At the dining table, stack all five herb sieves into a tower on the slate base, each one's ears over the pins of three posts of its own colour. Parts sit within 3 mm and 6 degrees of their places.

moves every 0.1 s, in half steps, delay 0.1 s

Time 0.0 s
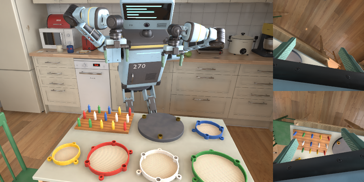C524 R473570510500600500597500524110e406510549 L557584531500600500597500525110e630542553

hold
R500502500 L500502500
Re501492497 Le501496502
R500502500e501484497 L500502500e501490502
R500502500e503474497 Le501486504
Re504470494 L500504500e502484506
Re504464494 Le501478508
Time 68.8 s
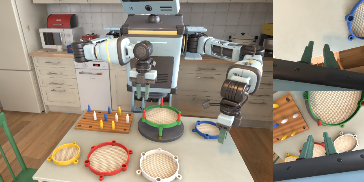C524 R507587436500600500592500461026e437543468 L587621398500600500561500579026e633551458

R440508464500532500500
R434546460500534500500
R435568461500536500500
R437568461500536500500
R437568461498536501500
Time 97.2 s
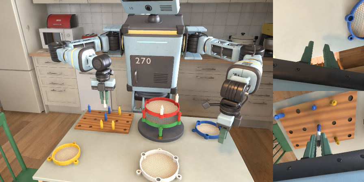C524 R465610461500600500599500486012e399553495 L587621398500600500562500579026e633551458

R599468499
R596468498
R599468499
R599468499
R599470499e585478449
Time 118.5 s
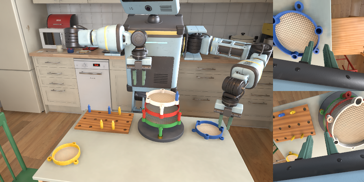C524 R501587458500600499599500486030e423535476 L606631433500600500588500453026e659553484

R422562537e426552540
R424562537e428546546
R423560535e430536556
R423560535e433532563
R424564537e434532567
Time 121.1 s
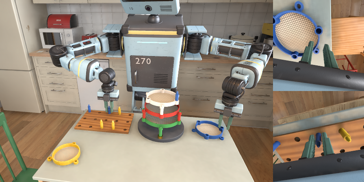C524 R462635477499600500599501486013e393561505 L606631433500600500588500453026e659554484

hold
hold
R502478499
R506454498e499472496
R522434496e507464480
R543422494
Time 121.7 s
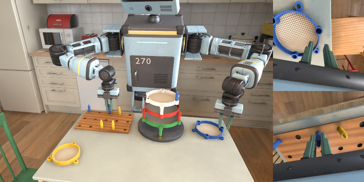C524 R463628476499600499599501486012e394556503 L606631433500600500588500453026e659553484

R562426493
R575432489
R584442488 L500500500
R585446487e571470429
R587450487501500497500e575468435
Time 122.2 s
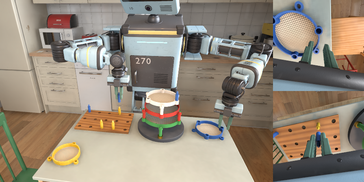C524 R482609474499600500599501486012e409549485 L606631433500600500588500453026e659554484

R587448487
R587448487
R587448487
R588450489
R588450489
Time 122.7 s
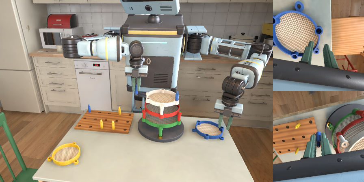C524 R506595470500600500599500486012e431541471 L606631433500600500588500453026e659554484

R587450487
R587452487
R585462487e584468488
R577474489
R553500492
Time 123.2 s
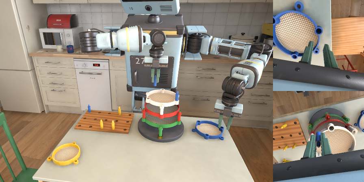C524 R530583466500600500599500486012e455533465 L606631433500600500588500453026e659553484

R526522496
R508520499
hold
hold
hold
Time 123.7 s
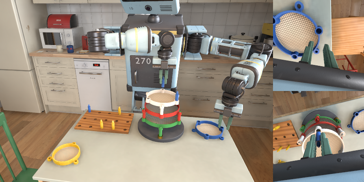C524 R535585465500600500599500486012e458535465 L606631433500600500588500453026e659553484

R500506500
R498514501
R498516501
R500516500
R500516500
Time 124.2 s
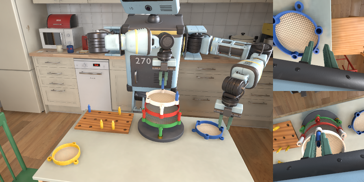C524 R535589465500600500599500486012e458536465 L606631433500600500588500453026e659553484

R501516502
R500514500
R500512500
R500508500
hold
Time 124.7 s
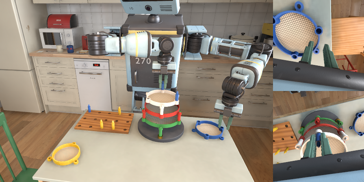C524 R535592465500600500599500486012e458538464 L606631433500600500588500453026e659553484

hold
hold
R500500500500500500518
hold
hold
hold
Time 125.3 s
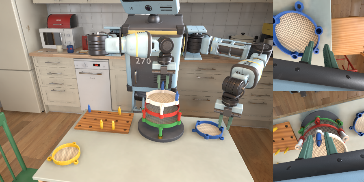C524 R535592466500600500599500486030e458538464 L606631433500600500588500453026e659553484

hold
hold
R500476500
R500448500
R497418499
R494402500
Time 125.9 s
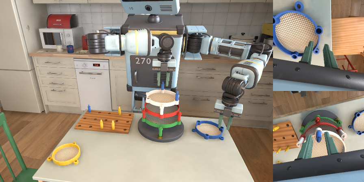C524 R535585466500600500599500486030e458533465 L606631433500600500588500453026e659553484

R486394501
R475398503
R457418504
R436448508e440458522
R420494510e417474524
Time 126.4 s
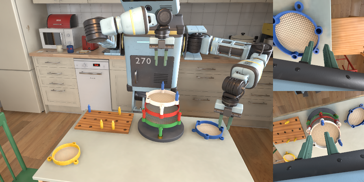C524 R527559467501600500599499487030e450520470 L606631433500600500588500453026e659554484

R410534512e408506522
R408556511
R408562511
R408562513
R411560514
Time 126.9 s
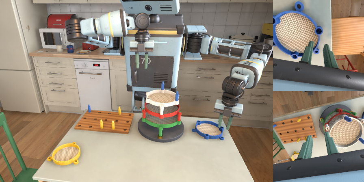C524 R503570470501600500599499486030e424528477 L606631433500600500588500453026e659553484

R411560514e413540546
R408562513e413540556
R408562513
R410558512
R410560512
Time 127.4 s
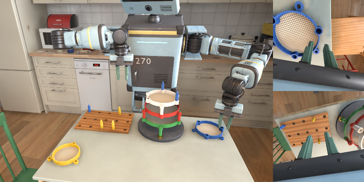C524 R478587474501600500599499486030e401540493 L606631433500600500588500453026e659553484

R410560512
R410562512
R410562512
R408560513
R410560512498500501500
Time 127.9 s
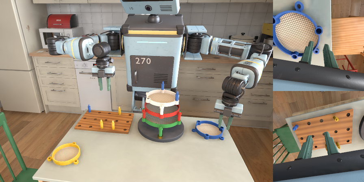C524 R454604478501600500599499486030e386550519 L606631433500600500588500453026e659554484

R413564513
R418564511
R441558509
R465546505
R486528501
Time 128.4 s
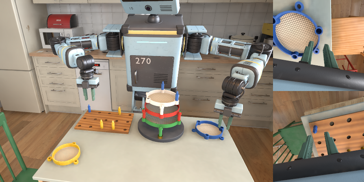C524 R434620481501600500599499486030e382553537 L606631433500600500588500453026e659554484

hold
hold
hold
hold
R499514498501500502500
R501530497
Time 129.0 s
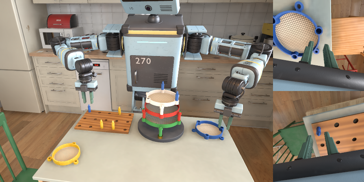C524 R433623481500600499599500486030e382553537 L606631433500600500588500453026e659553484

R502542499
R500546500
R500540500
R500528500
R501514502
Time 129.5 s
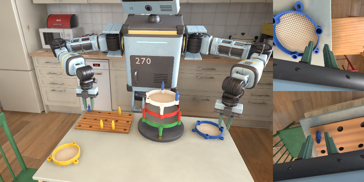C524 R433633481500600500599500486030e382557535 L606631433500600500588500453026e659554484

hold
R500500500
hold
R500500500500500500470
hold
hold
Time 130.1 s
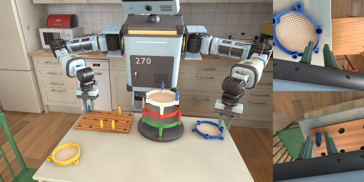C524 R433635481500600500599500486021e382557535 L606631433500600500588500453026e659553484

hold
hold
hold
R501482497
R509462494
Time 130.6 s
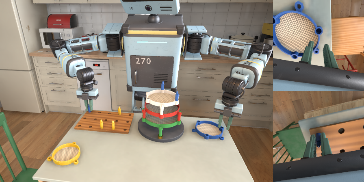C524 R433633481500600500599500486012e382556535 L606631433500600500588500453026e659554484

R533450485
R558446473e512492439
R576446463
R582446458
R584448458
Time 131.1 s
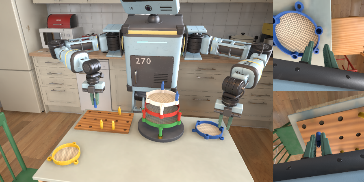C524 R448619473499600500599501486012e387555518 L606631433500600500588500453026e659554484

R583450460
R583450460
R585450460e558478412
R584450458
R582450458
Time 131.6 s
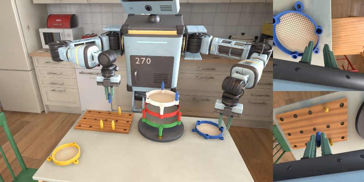C524 R471605462499600500599501486012e401551493 L606631433500600500588500453026e659553484

R583450460
R585448460499500498500
R585448460
R584450458
R582452458e583466454
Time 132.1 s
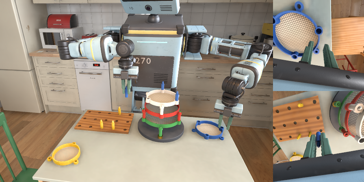C524 R494591450500600500599500486012e422545476 L606631433500600500588500453026e659553484

R583452460e583464460
R583460460
R578474463
R552500475
R525522488
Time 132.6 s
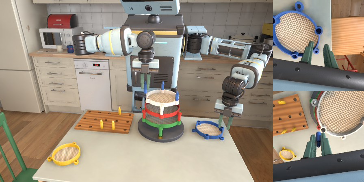C524 R514583440500600501599500486012e442539467 L606631433500600500588500453026e659554484

R507520495
hold
R500500500
hold
R500502500
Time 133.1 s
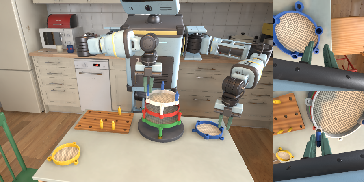C524 R515585440500600500599500486012e443540467 L606631433500600500588500453026e659554484

R501508502
R501514504
R501516502
R500516500
R500516500
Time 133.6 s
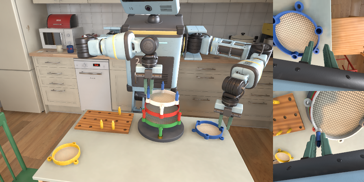C524 R515589440500600500599500486012e443542466 L606631433500600500588500453026e659554484

R500516500
R500516500
R500514500
hold
R500502500
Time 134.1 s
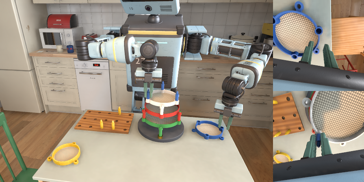C524 R515592440500600500599500486012e443544466 L606631433500600500588500453026e659554484

hold
hold
R500500500500500500518
hold
hold
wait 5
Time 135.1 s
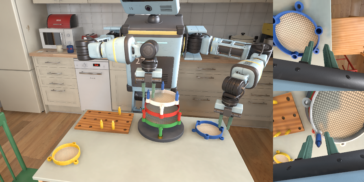C524 R515592440500600500599500486030e443544466 L606631433500600500588500453026e659554484

hold
hold
hold
R500478500
R500452500
R497424499
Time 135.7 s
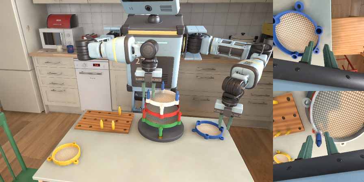C524 R515589440500600500599500486030e443541466 L606631433500600500588500453026e659554484

R496408500
R491396499e504438509
R485402500e498424516
R471426499e484436519
R459460499e470458521
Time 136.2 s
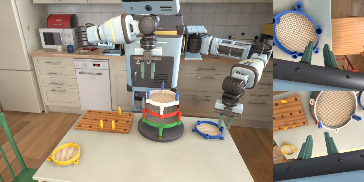C524 R513564440500600500599500487030e442525470 L606631433500600500588500453026e659554484

R450510499e456484520
R444552499e446514515
R440578500
R440586500
R442586500
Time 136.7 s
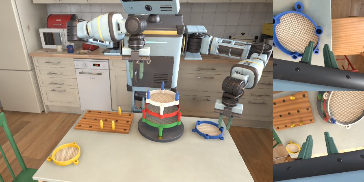C524 R498573440500600500599500486030e428530474 L606631433500600500588500453026e659553484

R442586500
R442586500
R442586500 L500502500
R444588499 L499512498
R446590500 L499524498
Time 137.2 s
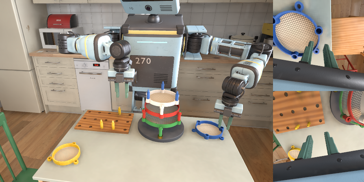C524 R482597440500600500599500486030e415543480 L606631433500600500588500453026e659554484

R454592499 L499530498
R463592500 L500530500
R478576500 L500524500
R492556501 L500518500
R498530501 L500510500
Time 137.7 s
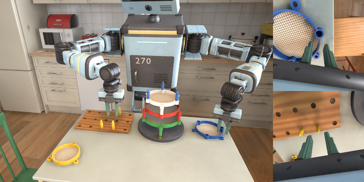C524 R472620440500600500599500486030e410554484 L606638432500600500588500453026e658556482

hold
hold
hold
L500500500500500500474
hold
hold
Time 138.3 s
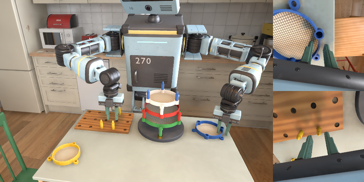C524 R472622440500600500599500486030e410555484 L605639433500600500588500453014e658556482

hold
hold
hold
L500478500
L500452500500498500500
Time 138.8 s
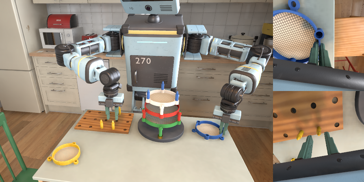C524 R472622440500600500599500486030e410555484 L606638433500600500588500453004e658556483

L498424501500496500500e511470511
L496406501500494500500
L494396502500492500500
L492394501500490500500
L490396502500490500500
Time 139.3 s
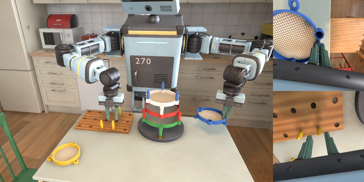C524 R472622440500600500599500486030e410555484 L604613433500600499591500459004e661548486

L484398504500490500500
L478398504502490499500e490466487
L472400505502490499500
L460404507500490500500
L446418511500490500500
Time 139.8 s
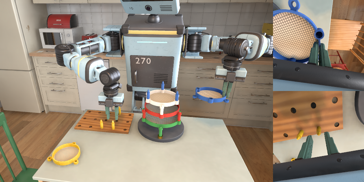C524 R472622440500600500599500486030e410555484 L598585434500600499595499468004e658540482

L425438513500490500500
L410462517500488500500e453468448
L400480519501490502500e446470446
R500500500 L398486519501490502500e439474445
L398488519501490502500e433474445
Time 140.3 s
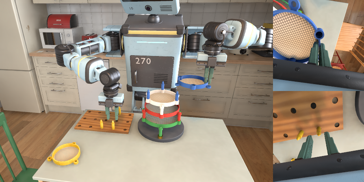C524 R472622440500600500599500486030e410554484 L574575439501600499597499477004e644532468

L398494519500492500500
L398500519500492500500
L404508519499494503500
L434524513501496502500
L465532505
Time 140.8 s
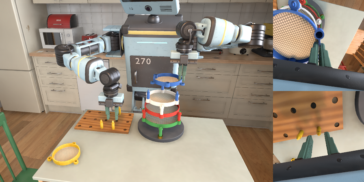C524 R472622440500600500599500486030e410555484 L549576445501600500599499484004e625529456

L487524501501498502500
L498508501
hold
hold
L500506500
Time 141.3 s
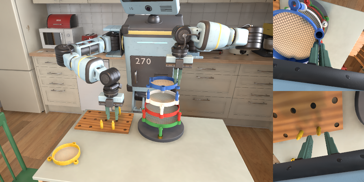C524 R472622440500600500599500486030e410555484 L547579445500600500599500485004e624530455

L502514499
L502516499500498500500
L500514500
L500514500
L500514500
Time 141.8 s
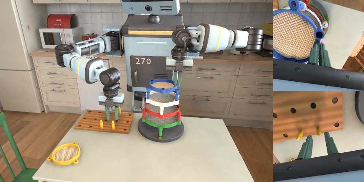C524 R472622440500600500599500486030e410555484 L547583445500600500599500486004e624532455

L502514499e503500503
L502514499
hold
hold
hold
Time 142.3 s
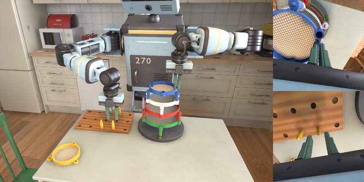C524 R472623440500600500599500486030e410555484 L548586445500600500599500485004e624533455

hold
L500500500500500500522
hold
hold
hold
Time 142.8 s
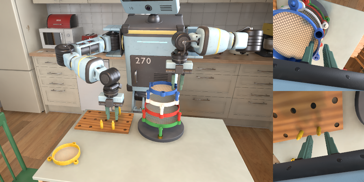C524 R472622440500600500599500486030e410555484 L548586445500600500599500485026e624533455

hold
hold
L501480502
L503460501
L514446497
L531446492
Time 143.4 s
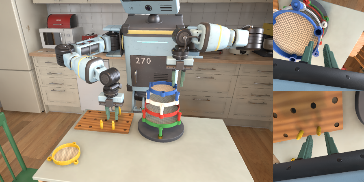C524 R472622440500600500599500486030e410554484 L549579445500600500599500485026e625529456

L557472486
L578504480
L586530478
R500502500 L586540478e566528542
R500514500 L582546480e561526545
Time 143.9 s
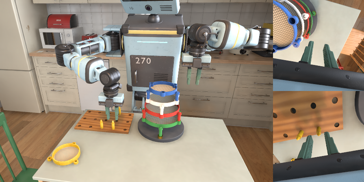C524 R472623440500600500599500486030e410555484 L569580439500600500599500485026e641534465

R500528500501498502500 L581546481
R501538497 L579548481
R502548499500500500500 L572552482
R500540500 L549546487
R498528501 L525538492
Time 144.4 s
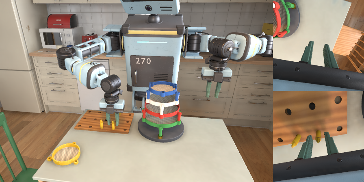C524 R473633440500600500599500486030e412560483 L588593434500600500599500485026e653541476

R498514501 L508522499
hold
L500500500
hold
R500500500500500500470
hold
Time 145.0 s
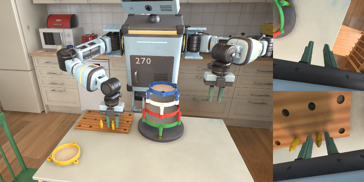C524 R472634440500600500599500486030e412561484 L589596434500600500599500485026e654542476

hold
hold
hold
hold
R500478500
R502452499
